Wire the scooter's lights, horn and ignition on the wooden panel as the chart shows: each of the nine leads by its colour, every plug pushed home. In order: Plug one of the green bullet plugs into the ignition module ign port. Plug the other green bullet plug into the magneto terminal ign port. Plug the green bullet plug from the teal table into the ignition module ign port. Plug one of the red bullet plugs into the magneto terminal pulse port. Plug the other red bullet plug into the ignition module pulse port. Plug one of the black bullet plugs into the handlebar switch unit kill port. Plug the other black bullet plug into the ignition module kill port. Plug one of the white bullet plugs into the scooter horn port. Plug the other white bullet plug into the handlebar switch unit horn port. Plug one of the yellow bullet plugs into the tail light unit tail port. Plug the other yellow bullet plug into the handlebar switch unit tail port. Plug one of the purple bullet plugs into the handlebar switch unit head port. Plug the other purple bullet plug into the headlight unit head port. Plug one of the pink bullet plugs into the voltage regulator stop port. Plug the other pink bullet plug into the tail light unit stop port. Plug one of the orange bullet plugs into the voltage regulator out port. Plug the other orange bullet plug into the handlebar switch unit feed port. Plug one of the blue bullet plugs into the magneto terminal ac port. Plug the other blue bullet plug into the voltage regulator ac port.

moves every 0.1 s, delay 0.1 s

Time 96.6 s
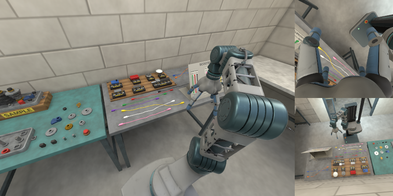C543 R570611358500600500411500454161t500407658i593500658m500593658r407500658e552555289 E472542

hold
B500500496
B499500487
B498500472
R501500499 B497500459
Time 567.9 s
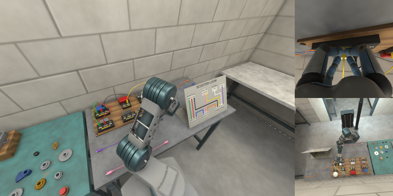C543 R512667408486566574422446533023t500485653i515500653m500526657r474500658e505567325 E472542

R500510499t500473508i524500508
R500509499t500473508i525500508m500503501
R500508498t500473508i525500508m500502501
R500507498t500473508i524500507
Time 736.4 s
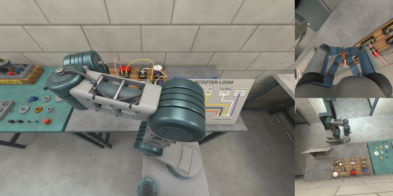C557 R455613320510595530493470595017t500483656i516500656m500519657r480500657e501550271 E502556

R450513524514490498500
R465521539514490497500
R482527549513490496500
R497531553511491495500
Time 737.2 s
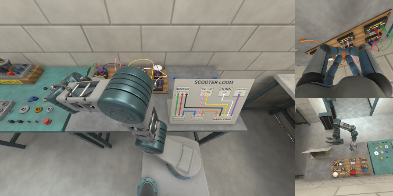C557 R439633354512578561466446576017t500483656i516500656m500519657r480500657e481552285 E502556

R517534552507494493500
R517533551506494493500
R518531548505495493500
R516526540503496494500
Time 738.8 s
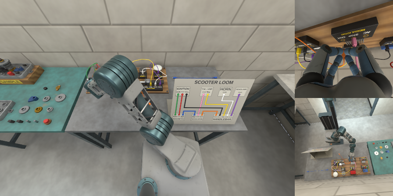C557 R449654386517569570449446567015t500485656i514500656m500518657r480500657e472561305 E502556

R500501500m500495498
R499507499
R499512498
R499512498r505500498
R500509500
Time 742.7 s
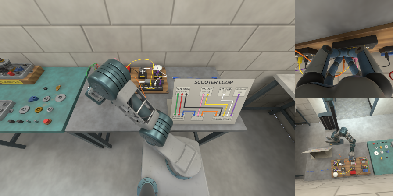C557 R448663382517569570449445566005t500491652i509500653m500515657r481500657e466565305 E502556

Rt500500501i494500498m500487493r515500493
Rt500499501i496500498m500489494r513500493
Rt500498502i497500499m500490495r512500494
R500501501i498500500m500491496r511500495
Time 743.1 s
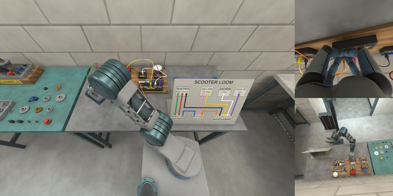C557 R448663382517569570449445567006t500491653i510500653m500516657r481500657e466565305 E502556

hold
hold
Ri497500499m500490495
R500500500500500500500
hold
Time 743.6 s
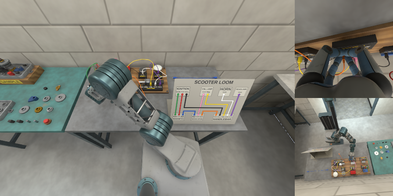C557 R448662382517570570449446567007t500491653i510500654m500516657r480500658e467564305 E502556

hold
hold
R500500500500500500500
hold
hold
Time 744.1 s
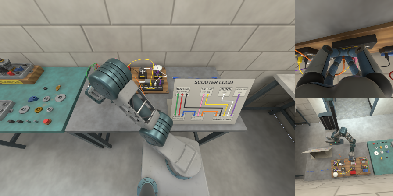C557 R448662382517570569450446567007t500490653i510500654m500516657r480500658e467564305 E502556

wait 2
R500501500t500498501i498500499m500491495r511500495
R500504500501500500500t500493502i504500501m500498497r505500497
R501505501t500487504i512500503m500506500r497500499
Rt500484505i515500504m500509501r494500500
R501505500t500482505i515500504m500509501
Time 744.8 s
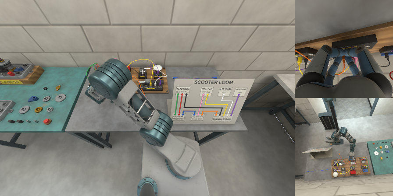C557 R448662383517570570450445567011t500489653i512500653m500519657r478500657e467565306 E502556

R501506499500500499500t500481506i516500505m500508501r496500500
Rt500480506i517500505r499500500
Rt500479508i518500506m500505501
Rt500477507i518500506
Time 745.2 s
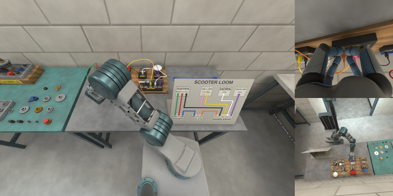C557 R448662383517569571450445566023t500484653i518500654m500526657r474500657e466565305 E502556

R500508499t500476508i519500506
Rt500475508i520500507m500502500
R501509499t500475508i519500506m500501500
R502507499t500474507i519500506
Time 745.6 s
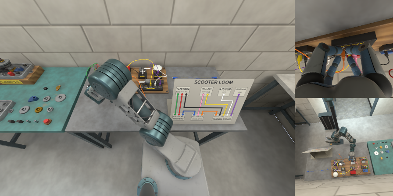C556 R448661383517568571450444566029t500480655i522500655m500528658r474500657e466564305 E502556

R502503501498500497500t500474507i519500506m500499500
R503499503498500496500t500474507i518500506
R503497505498500496500t500494503i502500501m500497499r504500499
R503497506498500497500t500507498i489500496m500491497r509500497
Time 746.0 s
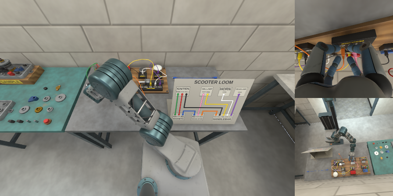C557 R448658383519569570448447567038t500470659i531500659m500527657r475500657e468564305 E502556

Rt500515494i480500492m500486494r515500494
R501499502t500515494i481500492m500486494r514500494
Rt500509496
R500500500t500498503i503500504m500509504r492500504
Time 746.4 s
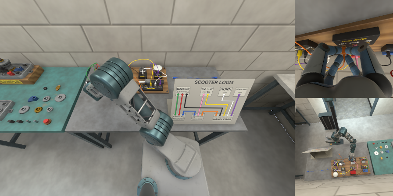C557 R449658384521570569447449568014t500483654i514500652m500516653r486500653e468564305 E502556

Rt500497504i511500505
Ri510500505
Rt500503501
Rt500501499i498500499m500498499r502500499
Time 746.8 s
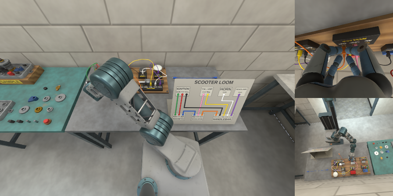C557 R449658385521570569447449568024t500481657i521500657m500524657r479500657e468564305 E502556

Rt500501500i500500501m500500501r501500500
Rt500502500i496500500m500491500r504500500
Ri497500501m500497501r503500501
Ri495500500m500496500r504500500
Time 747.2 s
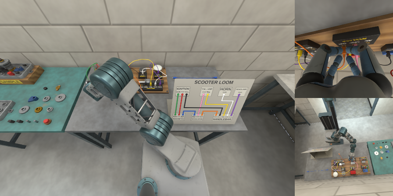C557 R449658385521570569447449568018t500483657i520500657m500520657r481500657e468564305 E502556

Ri499500500r501500500
R500503500t500505498i493500497m500492497r507500497
R500505500t500506498
R500506500t500505498i494500497m500493497r506500497
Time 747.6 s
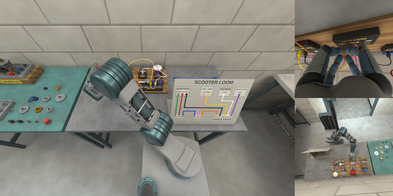C557 R449659385521569569447449568012t500486657i515500656m500517657r485500656e467564306 E502556

R500507500
R500509500i496500498
R500511500
R500510500
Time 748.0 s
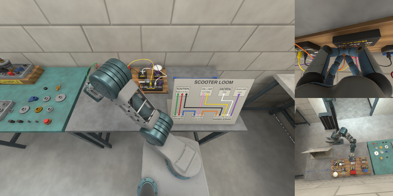C557 R449660385521569569447448567010t500488656i513500655m500517657r485500656e466565306 E502556

R500509501m500493497
Rt500499500i500500499m500495498r504500498
Rt500493501i506500501m500501499r498500499
R500507502t500487502i512500503m500506501r493500501
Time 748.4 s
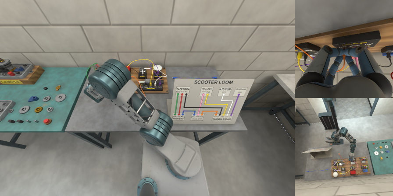C556 R449661385521569570447448567011t500488656i513500655m500518657r483500657e466566307 E502556

Rt500488502i512500503m500507501r493500501
Rt500488503i511500503m500507501r493500501
Rt500487503i512500503
Rt500487504i513500504m500504500r498500500
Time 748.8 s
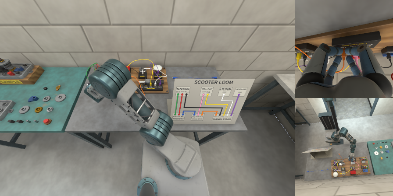C557 R449661385521569569447448567024t500482655i518500655m500525658r475500658e466566307 E502556

Rt500486504i514500504
Rt500486505i514500505r501500500
R500505499t500485505i514500505
R501504499t500485505i515500505m500500499
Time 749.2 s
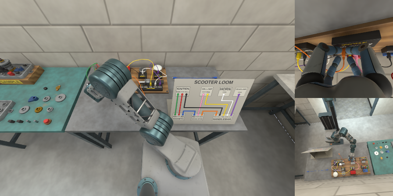C557 R449661385521569569447448567030t500479655i521500655m500528658r474500658e466565307 E502556

R501503499t500484505i515500505m500499500
R501501499t500486505
R500499499t500498501i499500500m500495498r506500498
R500497499t500506498i489500496m500490496r511500495
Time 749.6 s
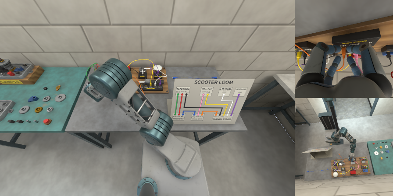C557 R449659385521569569447448567035t500473658i527500658m500527657r475500658e467565306 E502556

R500493499t500511495i483500493m500486494r515500493
R499487494t500500501i501500501m500502502r495500502
R496484485t500496502i507500503r491500504
R493481475
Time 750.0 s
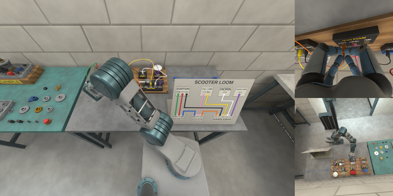C557 R449656383521570569447449568022t500478656i518500655m500519655r482500655e469562302 E502556

R490477468
R489474464
R489473462m500501500
R492480473
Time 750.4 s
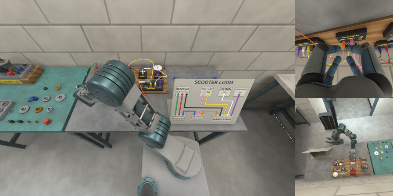C557 R445646369520570569447449567031t500475657i525500657m500525658r475500657e472557291 E502556

R496491488
hold
hold
R502494500494501499500t500498500i503500500m500502500r497500500
